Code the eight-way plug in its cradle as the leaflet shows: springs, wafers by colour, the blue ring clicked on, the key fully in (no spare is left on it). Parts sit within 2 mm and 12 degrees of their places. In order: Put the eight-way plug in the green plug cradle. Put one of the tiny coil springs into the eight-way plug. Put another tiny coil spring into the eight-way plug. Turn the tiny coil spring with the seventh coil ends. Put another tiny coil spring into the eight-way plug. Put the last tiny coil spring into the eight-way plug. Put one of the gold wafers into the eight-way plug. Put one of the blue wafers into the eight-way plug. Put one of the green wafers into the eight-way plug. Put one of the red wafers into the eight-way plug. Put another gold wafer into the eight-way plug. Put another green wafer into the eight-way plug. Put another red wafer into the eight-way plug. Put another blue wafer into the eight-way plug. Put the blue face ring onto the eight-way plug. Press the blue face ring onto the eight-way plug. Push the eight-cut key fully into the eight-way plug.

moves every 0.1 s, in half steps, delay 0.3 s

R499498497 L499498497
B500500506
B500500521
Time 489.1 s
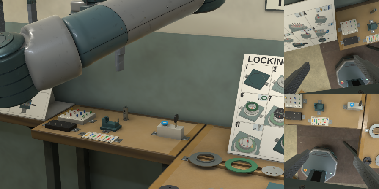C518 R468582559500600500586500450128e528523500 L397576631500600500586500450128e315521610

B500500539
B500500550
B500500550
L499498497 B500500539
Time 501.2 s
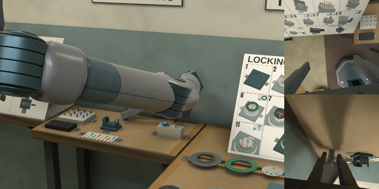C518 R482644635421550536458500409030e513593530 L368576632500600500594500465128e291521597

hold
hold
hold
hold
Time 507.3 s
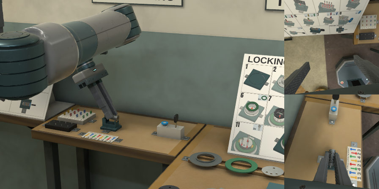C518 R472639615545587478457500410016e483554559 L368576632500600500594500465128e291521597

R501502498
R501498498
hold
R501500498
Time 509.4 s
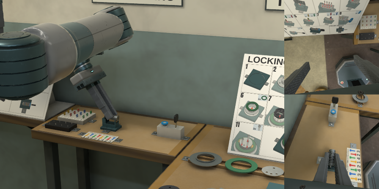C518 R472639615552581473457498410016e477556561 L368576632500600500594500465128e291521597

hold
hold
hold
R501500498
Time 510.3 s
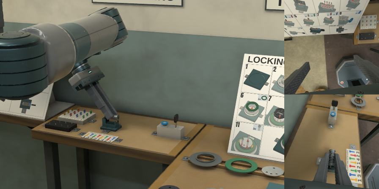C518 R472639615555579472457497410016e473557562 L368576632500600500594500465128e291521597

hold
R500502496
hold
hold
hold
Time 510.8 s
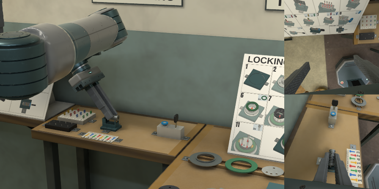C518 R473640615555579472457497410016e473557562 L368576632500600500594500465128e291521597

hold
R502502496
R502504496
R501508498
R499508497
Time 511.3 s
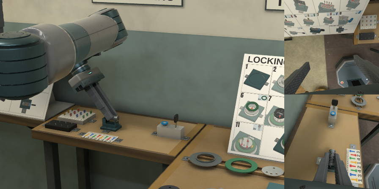C518 R472640615555579472457498410016e473557562 L368576632500600500594500465128e291521597

R496506498
R496504498
hold
hold
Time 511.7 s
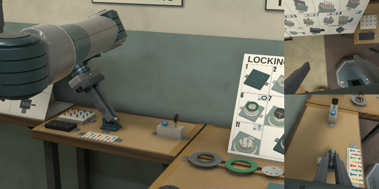C518 R472641615555579472457497410016e473558562 L368576632500600500594500465128e291521597

hold
hold
R499498497500500500510
R502498496500500500507
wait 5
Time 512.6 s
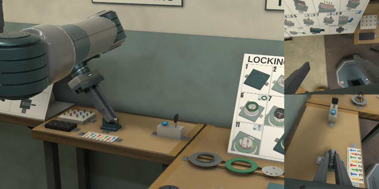C518 R472642615555579472457498410016e472558563 L368576632500600500594500465128e291521597

hold
R499496497
R494490500
R485480505501500503500
R469470507505500509500
R451464508508500516500
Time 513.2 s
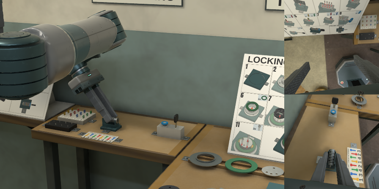C518 R472641615555579472457497410023e472558563 L368576632500600500594500465128e291521597

R430468506515500526500
R418474505519500534490
R411486500519502538500
R409496499521502539500
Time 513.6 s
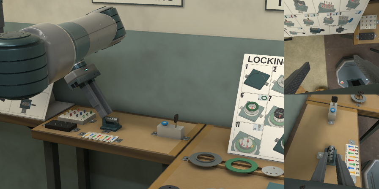C518 R465636617549584475457498410023e473554562 L368576632500600500594500465128e291521597

R408510497520502541500
R413522496521500539500
R432534496516500530500
R454540496509500519500
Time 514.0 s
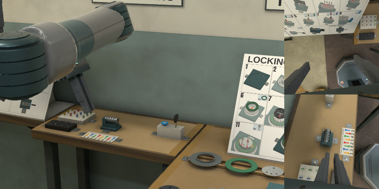C518 R449636617529594486457500410013e480552560 L368576632500600500594500465128e291521597

R476532496
hold
hold
hold
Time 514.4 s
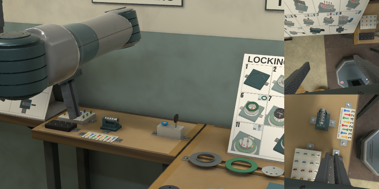C518 R440642617517598492457500410013e483557559 L368576632500600500594500465128e291521597

hold
R502504496
R502508496
R502512496
R502512496
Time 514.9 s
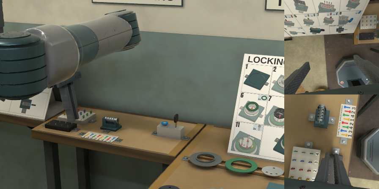C518 R440643617516598492457500410013e483557559 L368576632500600500594500465128e291521597

R502510496
R501506498
R501502498
R501500498
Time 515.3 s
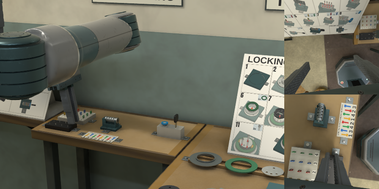C518 R440645617516598492457500410013e483559559 L368576632500600500594500465128e291521597

hold
R502498496502500501497
hold
R502498496500500500497
R501498498
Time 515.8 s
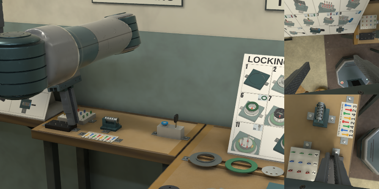C518 R440645617516598492457500410013e483559559 L368576632500600500594500465128e291521597

R501498498500500500497
hold
hold
hold
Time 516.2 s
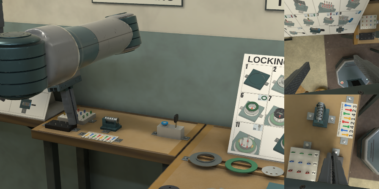C518 R440645617516598492457500410001e483559559 L368576632500600500594500465128e291521597

R502492496
R503482497
R512466496
R528452496
R559448494
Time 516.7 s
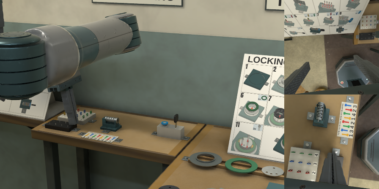C518 R440645617516598493457500410001e484558558 L368576632500600500594500465128e291521597

R588452491
R613464488
R624476488
R625490486
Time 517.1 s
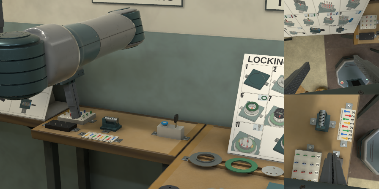C518 R445638616516598493457500410001e490554555 L368576632500600500594500465128e291521597

R619500489
R600512489e545502469
R573520491e531510478
R542518493e512512492
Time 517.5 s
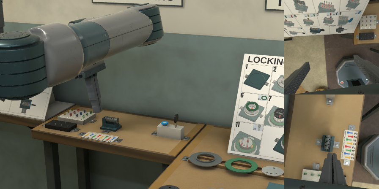C518 R465635615516599493457500410001e502552548 L368576632500600500594500465128e291521597

Re503508497
hold
hold
hold
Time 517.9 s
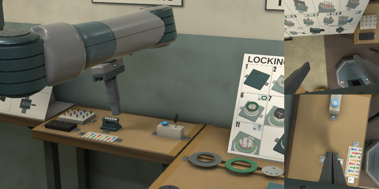C518 R477637614515599493457500410001e506553545 L368576632500600500594500465128e291521597

R501498498
R501500498
R501502498
R502506496
R501506498
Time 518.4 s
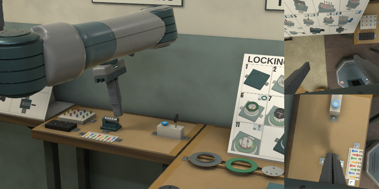C518 R478638614516598493457500410001e506553545 L368576632500600500594500465128e291521597

R499504497
R496502498
hold
R498500495
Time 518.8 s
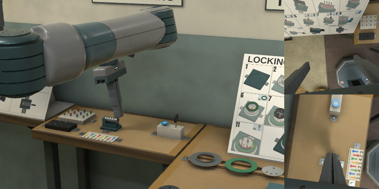C518 R478639614516598493457500410001e506553545 L368576632500600500594500465128e291521597

hold
R498498495
hold
hold
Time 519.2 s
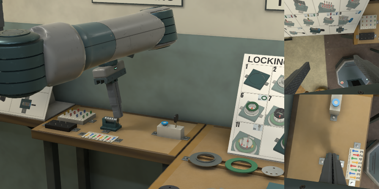C518 R477639614516598493457500410001e506553545 L368576632500600500594500465128e291521597

R497498497499500502512
hold
hold
hold
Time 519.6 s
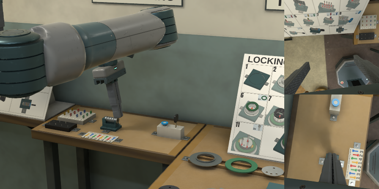C518 R477639614516598493457501410003e506553545 L368576632500600500594500465128e291521597

hold
R501494498
R497486497
R477480497
R450478495
